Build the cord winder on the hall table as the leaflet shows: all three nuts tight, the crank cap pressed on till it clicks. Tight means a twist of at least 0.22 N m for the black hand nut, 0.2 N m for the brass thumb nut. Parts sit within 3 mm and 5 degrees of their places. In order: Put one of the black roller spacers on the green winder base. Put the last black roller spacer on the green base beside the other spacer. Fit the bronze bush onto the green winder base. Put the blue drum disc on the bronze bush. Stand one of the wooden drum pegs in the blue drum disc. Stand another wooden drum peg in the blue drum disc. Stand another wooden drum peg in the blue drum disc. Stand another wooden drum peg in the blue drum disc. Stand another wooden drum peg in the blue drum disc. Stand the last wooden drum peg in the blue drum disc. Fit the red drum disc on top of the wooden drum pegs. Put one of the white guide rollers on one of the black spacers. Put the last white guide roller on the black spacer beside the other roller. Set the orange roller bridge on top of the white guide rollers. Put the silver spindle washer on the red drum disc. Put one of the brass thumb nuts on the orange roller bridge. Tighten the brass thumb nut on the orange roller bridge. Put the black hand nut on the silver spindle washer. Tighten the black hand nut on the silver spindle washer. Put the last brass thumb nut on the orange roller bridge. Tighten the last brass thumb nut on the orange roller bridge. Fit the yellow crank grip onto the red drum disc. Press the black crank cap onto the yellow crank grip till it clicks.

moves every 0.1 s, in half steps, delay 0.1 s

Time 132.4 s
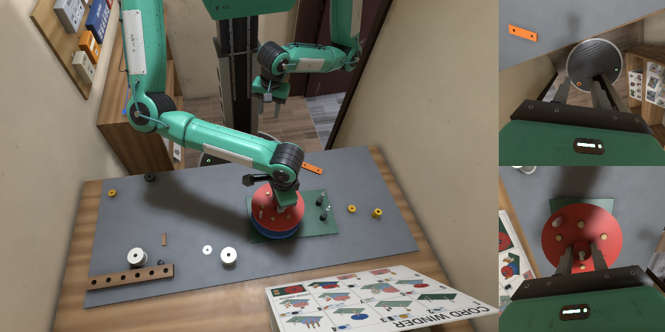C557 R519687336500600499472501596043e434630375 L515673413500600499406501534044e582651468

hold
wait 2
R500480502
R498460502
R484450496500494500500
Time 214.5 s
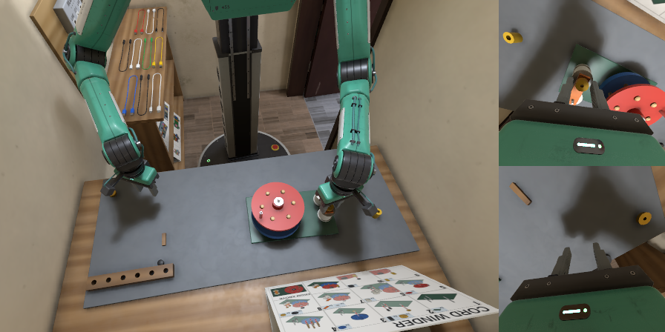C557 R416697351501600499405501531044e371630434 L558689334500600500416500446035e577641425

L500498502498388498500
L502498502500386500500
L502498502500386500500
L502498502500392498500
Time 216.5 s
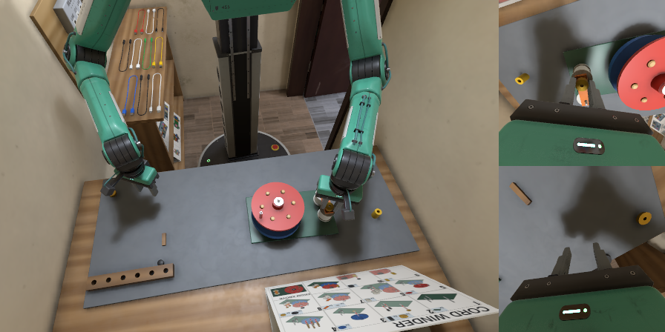C557 R416697351501600499405501531044e371630434 L558689334500600500401500515024e587637422

hold
hold
hold
L500498502500510500500
L500498502500520500500
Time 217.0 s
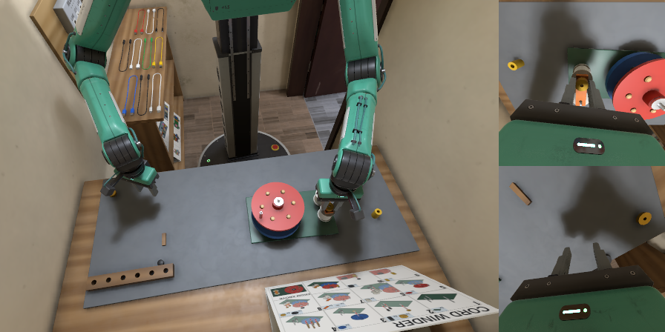C557 R416697351501600499405501531044e371630434 L558689334500600500400500503024e586638423

L500498502500526500500
L502498502500526500500
L502498502500522500500
L502498502500516500500
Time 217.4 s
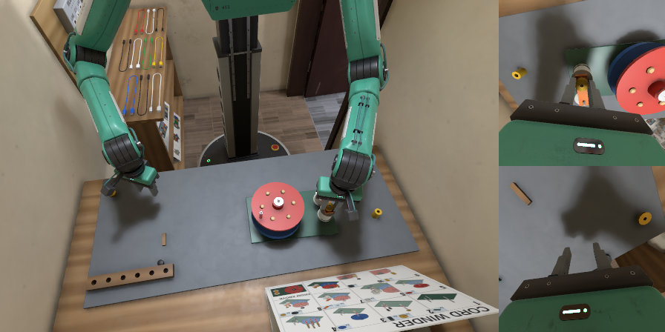C557 R416697351501600499405501531044e371630434 L558689334500600500402500519024e588637422

L502498502500512500500
L502498502500496500500
hold
hold
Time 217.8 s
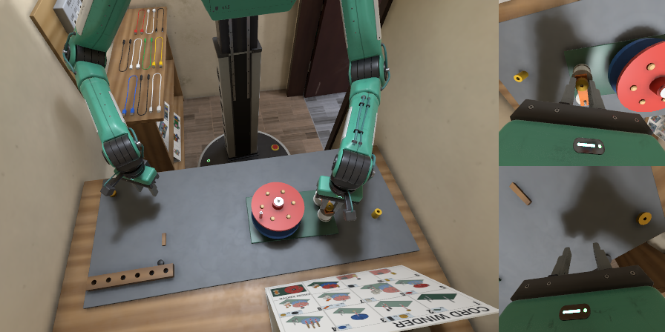C557 R416697351501600499405501531044e371630434 L558689334500600501402500520024e588636422

hold
hold
L502498502500498500511
hold
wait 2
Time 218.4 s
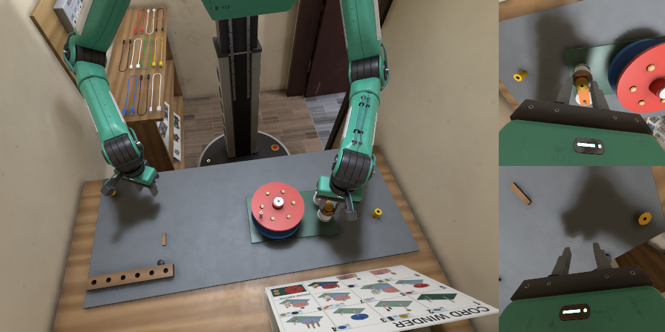C557 R416697351501600499405501531044e371630434 L558688334500600501402500519035e588636422

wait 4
L501500504
hold
hold
hold
Le490504501
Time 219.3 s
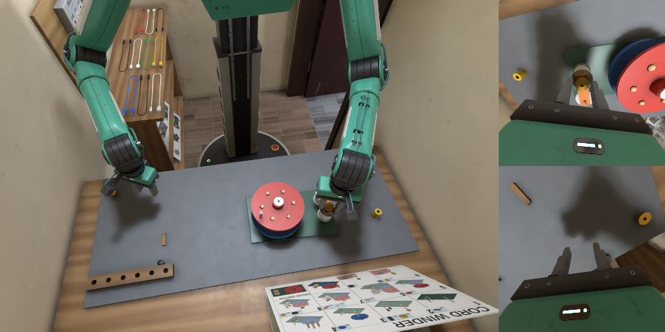C557 R416697351501600499405501531044e371630434 L558689334500600501402500519035e588637422

L502496502e469514506
Le452522510
L500498500e446522511
L502500502e451516508
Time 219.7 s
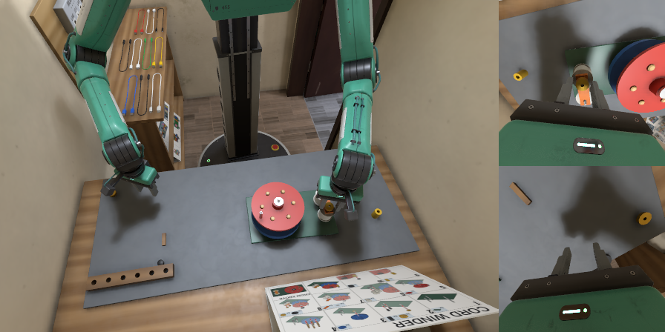C557 R416697351501600499405501531044e371630434 L558688334500600501402500519035e580640424

Le469508504
hold
hold
L502494502
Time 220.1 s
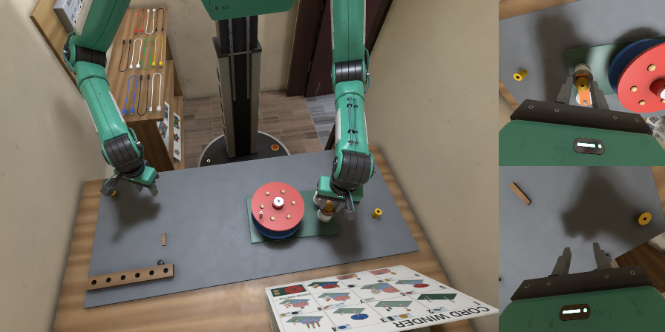C557 R416697351501600499405501531044e371630434 L558689334500600501402500519035e576642425

L502480502
L501468506498498500500
L504464515498492500500
L507470525500488500500
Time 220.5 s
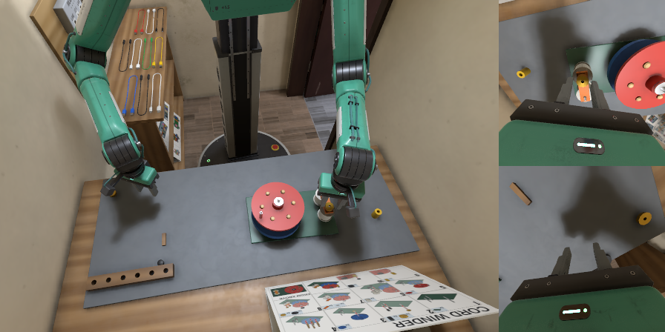C557 R416697351501600499405501531044e371630434 L558683335500600500401500517035e577642426

L511484540500480500500
L514496552500472500500
L517500561500468500500
L516502564500466500500
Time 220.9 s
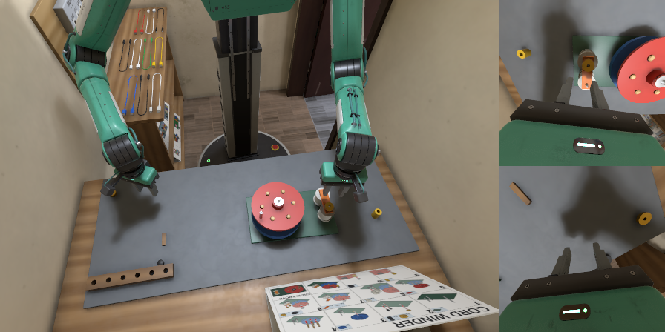C557 R416697351501600499405501531044e371630434 L561682345500600500400500498035e576646435

L516504566500464500500
L518504567500462500500
L518502565500464500500
L518502567500464500500
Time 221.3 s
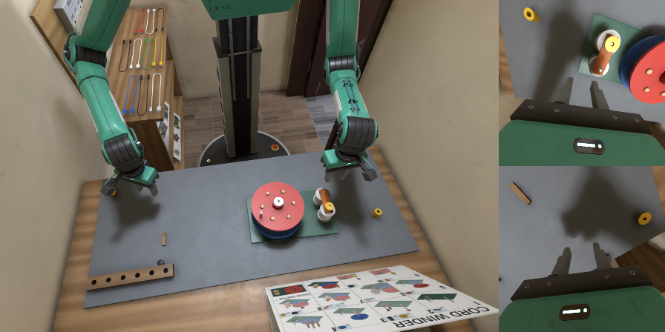C557 R416697351501600499405501531044e371630433 L564682358500600500404500472035e574650449

L516502568500464500500
L516504566500464500500
L518504567502464500500
L518502567502462500500
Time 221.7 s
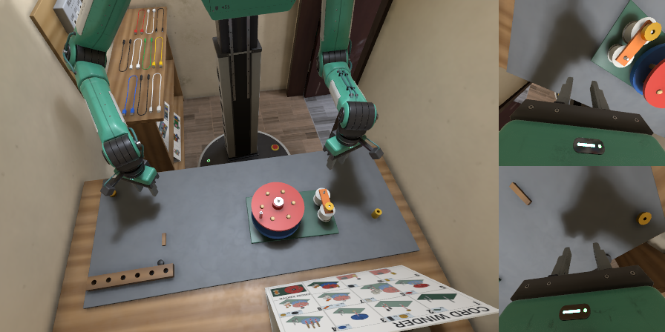C557 R416697351501600499405501531044e371630433 L568683372500600500415500447035e570653463

L518502567500462500500
L516504566500464500500
L518504567500464500500
L518502567500464500500
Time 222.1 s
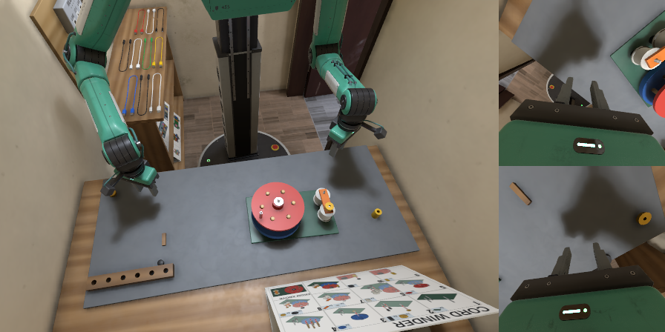C557 R416697351501600499405501531044e371630433 L571684386500600500433500426035e565654477

L516502566500464498500
L516504566500464498500
L515504558500468500500
L514502548500474500500
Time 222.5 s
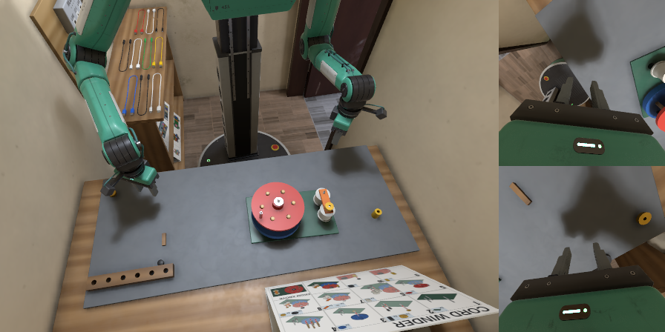C557 R416697352501600499405501531044e371630433 L574685399500600500454500411035e558652489

L511502538500480500500
L507500527500486500500
L504500515
hold
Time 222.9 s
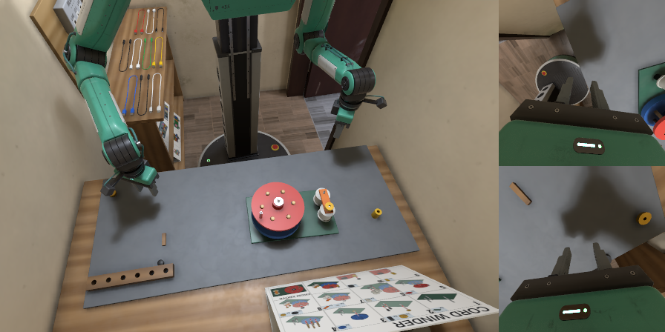C557 R416697351501600499405501531044e371630433 L576685405500600500464500407035e554651494

hold
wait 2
B500501500
B501510500
B502524500
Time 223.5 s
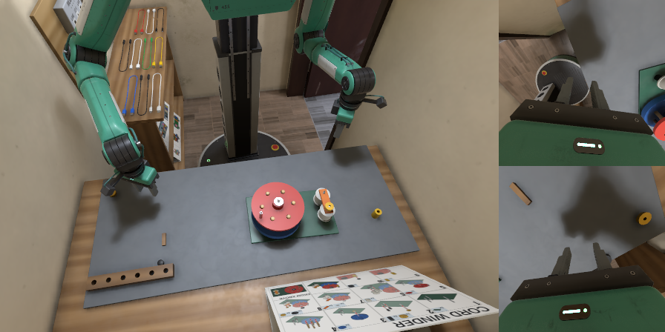C557 R416697351501600499405501531044e373630433 L576685405500600500464500407035e556651494

B503536500
B503537500
B503528500
hold
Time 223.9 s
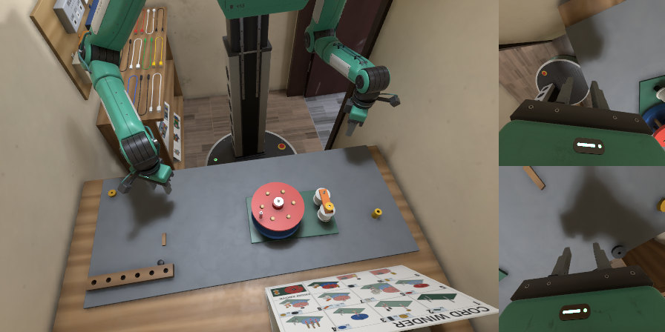C557 R431697354500600499405500531044e387630436 L592686408500600500464500407035e570651496

L486494500
hold
hold
hold
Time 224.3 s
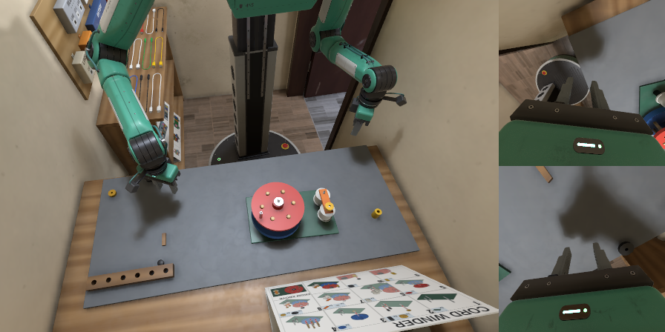C557 R430698354501600499405501531044e387630436 L590685407501600500463500407035e570651496

hold
hold
hold
hold
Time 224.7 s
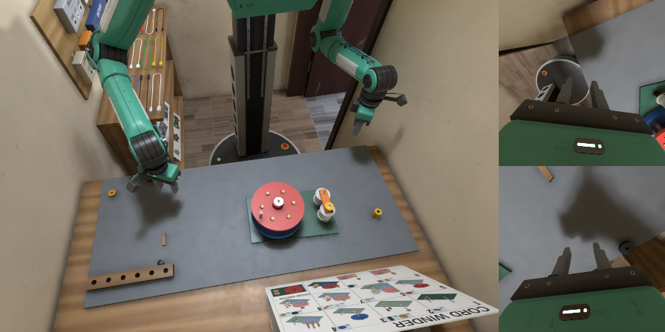C557 R432697354501600499405501531044e387630436 L592685408500600500463500407035e570651496

hold
R491500511500496500512
R479504522500492500500
R466510534500488500500
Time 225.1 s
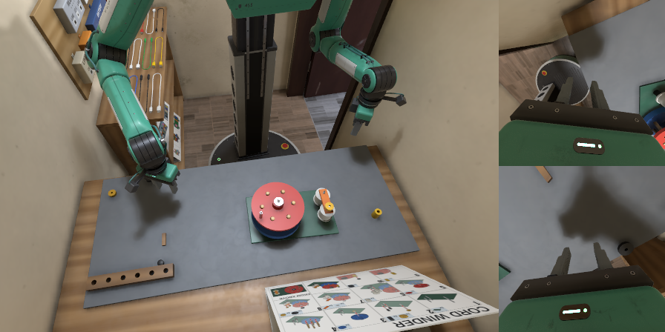C557 R430698355501600500404501529056e385629437 L592685407500600500463500407035e570651496

R452514542500484500500
R442516549498480500500
R439518553498480500500
R443518551500482502500
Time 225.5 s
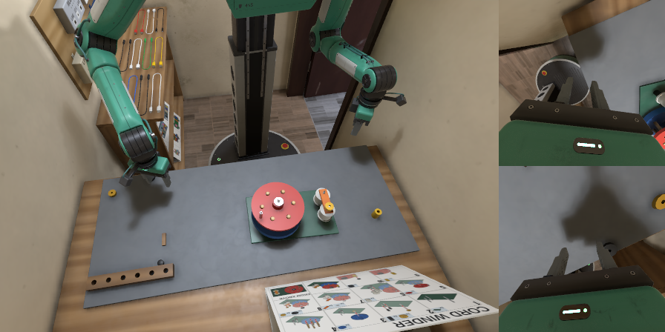C557 R419701364501600499401501517056e376620445 L591685408500600500463500407035e570651496

R452514542500484502500
R466508530500488500500
R477504521500492500500
R488502513
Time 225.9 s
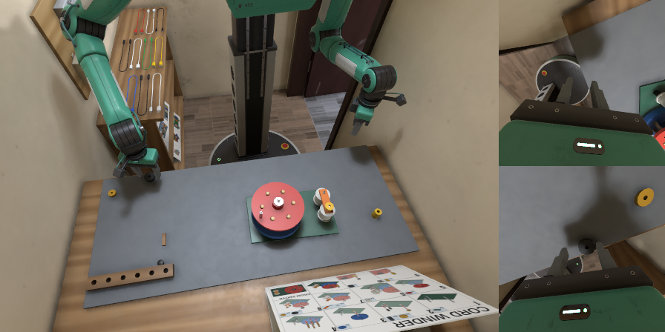C557 R410704372501600499400501506056e371613449 L592685408500600500464500407035e570651496

hold
hold
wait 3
R504498502
hold
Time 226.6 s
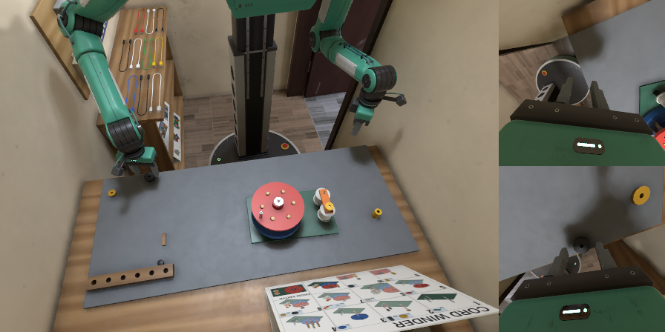C557 R409705373500600499400500505056e371613450 L592685408500600500463500407035e570651496

hold
hold
R502510502
R500524502
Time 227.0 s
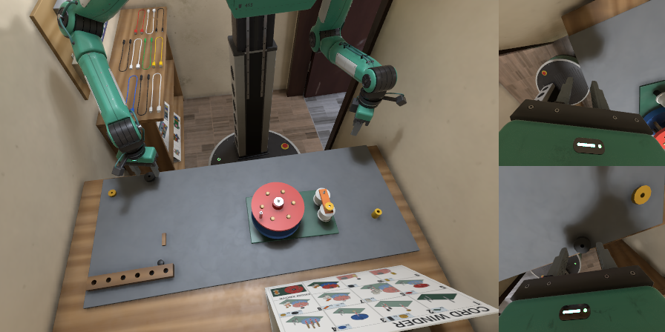C557 R409705373500600499400500505056e371613450 L592685408500600500463500407035e570651496

R500530502
R500524502
R502514502
hold
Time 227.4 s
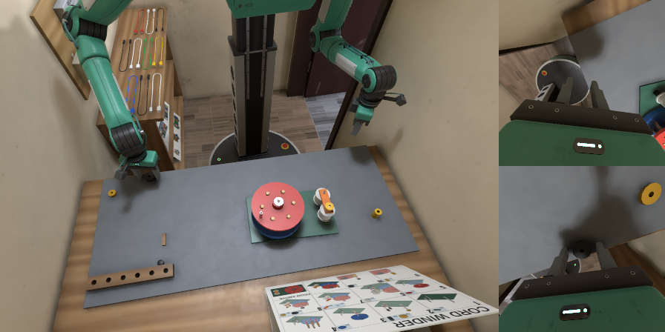C557 R409711373500600499400501505056e373616449 L592685407500600500463500407035e570651496

hold
R502496502500498500467
hold
R502498502500500500500
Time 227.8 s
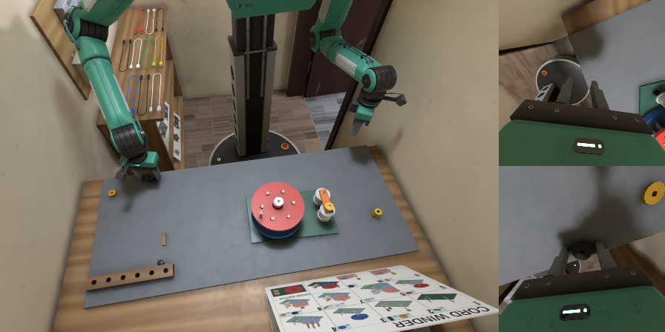C557 R409711373501600499400501505043e373616449 L592685408500600500463500407035e570651496

hold
hold
hold
R506482499500498500500e500498502
R517464496500494500500
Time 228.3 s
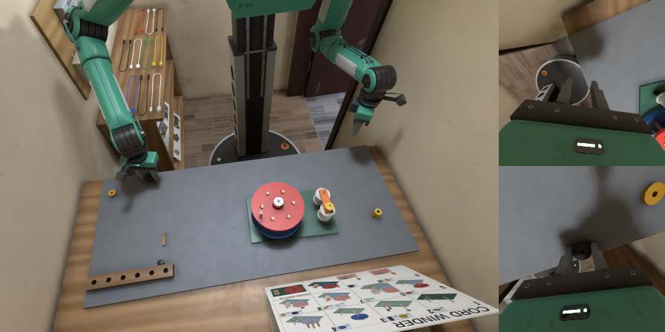C557 R409711373501600500400501505036e373616449 L592685407500600500463500407035e570651496

R535460490500486500500
R556464485500478500500
R578466475500470500500
R590468471500464500500
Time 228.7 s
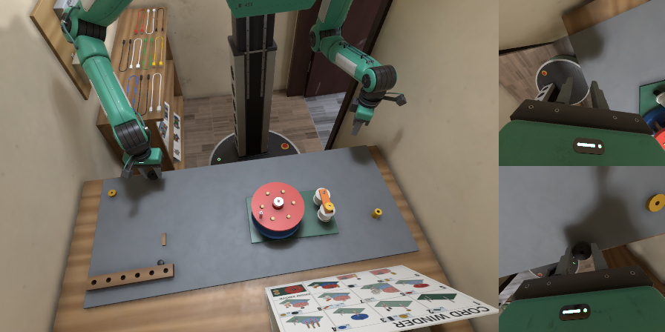C557 R418703370500600500400500493036e374617444 L592685408500600500463500407035e570651496

R596470470500460500500
R596470470500462500500
R596468470500462500500
R598468470500460500500
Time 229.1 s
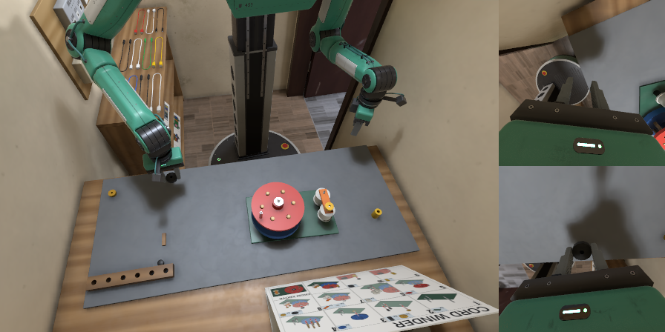C557 R438697363500600500406500465036e380624431 L592685407500600500463500407035e570651496

R598470470500460498500e552538442
R596470470500462498500
R596470470500462500500
R596468470498462500500
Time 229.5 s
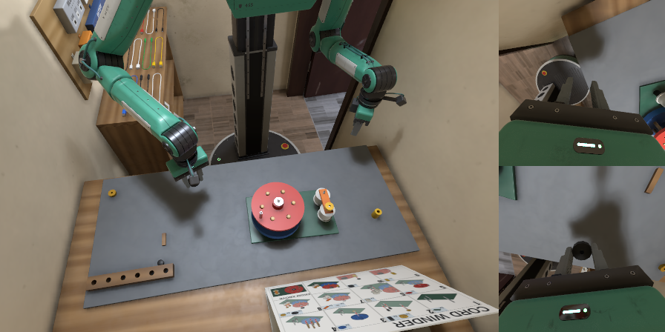C557 R458691356500600500420500440036e392631418 L592685408500600500463500407035e570651496

R598470470498462498500
R596470470500462498500
R594470469500460500500
R594468469500460500500e568502424
